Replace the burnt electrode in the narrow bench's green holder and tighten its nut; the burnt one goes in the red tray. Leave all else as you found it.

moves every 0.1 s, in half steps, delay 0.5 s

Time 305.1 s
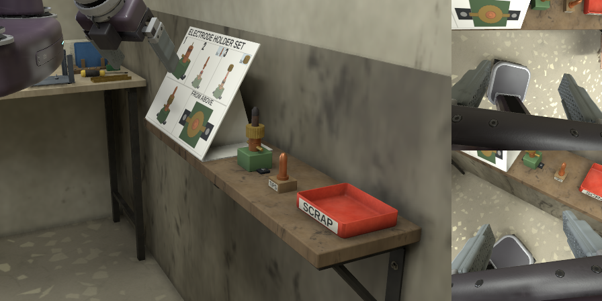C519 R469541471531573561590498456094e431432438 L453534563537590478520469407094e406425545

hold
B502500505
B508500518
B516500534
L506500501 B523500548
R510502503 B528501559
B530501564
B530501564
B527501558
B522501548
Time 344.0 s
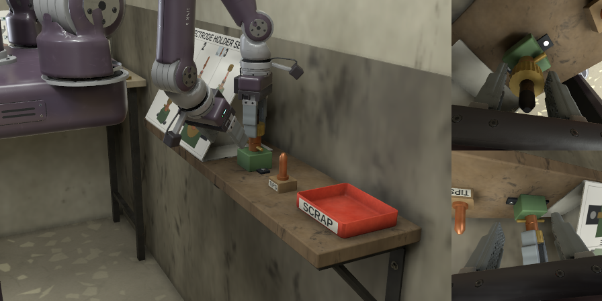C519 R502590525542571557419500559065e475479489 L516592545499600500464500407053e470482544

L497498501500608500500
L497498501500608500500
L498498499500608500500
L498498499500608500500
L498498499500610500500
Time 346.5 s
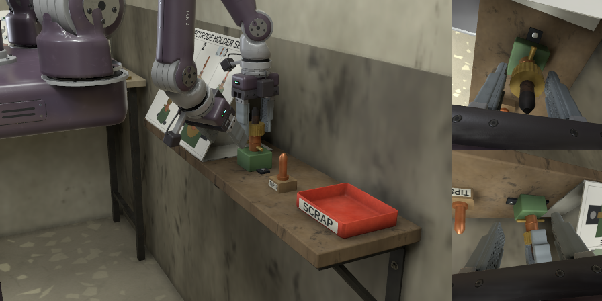C519 R502590525542571557419500559065e475479489 L516592545500600500584500555050e470482544

L496498500500412500500
L497498501500396500500
L497498501500392500500
L497498501498392499500
L497498501498392499500
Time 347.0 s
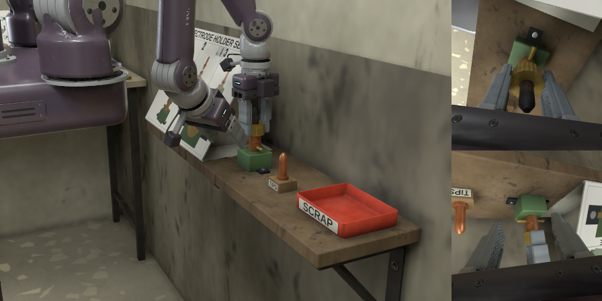C519 R502590524542571557419500559065e475479489 L516592545500600500574500567041e470482544

L497498501500392500500
L497498501500392500500
L497498501500392500500
L497498501500390500500
L497498501500390500500
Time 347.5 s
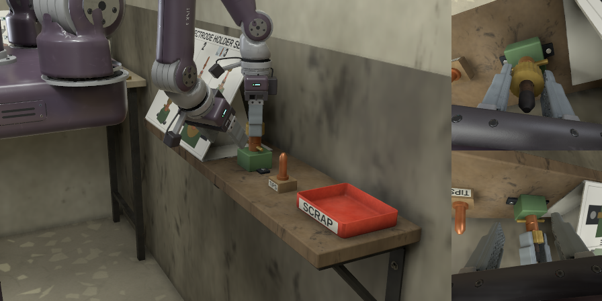C519 R502590524542571557419500559065e475479489 L516592545500600500481500598041e470482544

L497498501498392499500
L497498501498392499500
L497498501500392500500
L497496501501390498500
L497494501501392498500
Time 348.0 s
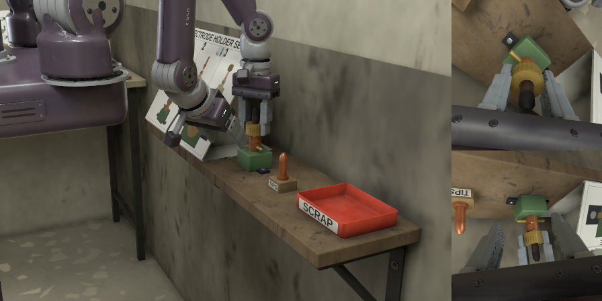C519 R502590524542571557419500559065e475479489 L516592545500600500406500533041e470482544

L497494501500392500500
L496494500500400500500
L497494501500438500500
L497496501500480500500
hold
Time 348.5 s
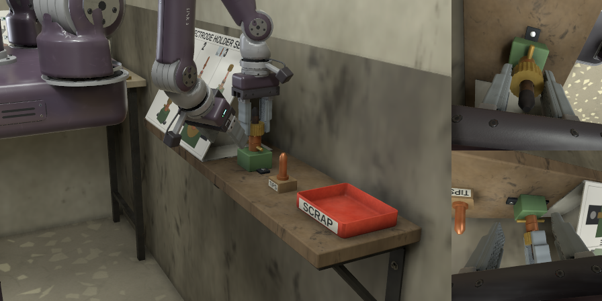C519 R502590525542571557419500559065e475479489 L516592545500600500424500435041e470481544

hold
R498498499500500500480 L498486499500540500500
L498474499500578500500
L498470499500590500500
L496470500500592500500
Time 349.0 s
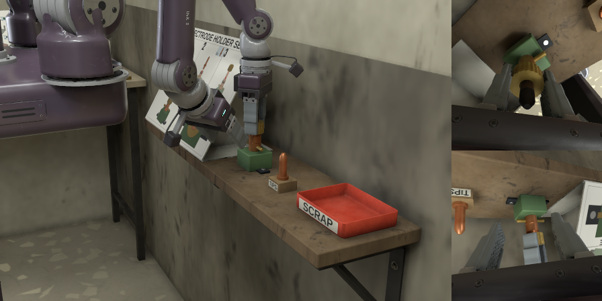C519 R502590525542571557419500559065e475479489 L516591545500600500463500407041e470481544

L497470501500592500500
L499472502500594500500
L498472499500594500500
L498472499500592500500
L498472499500590500500
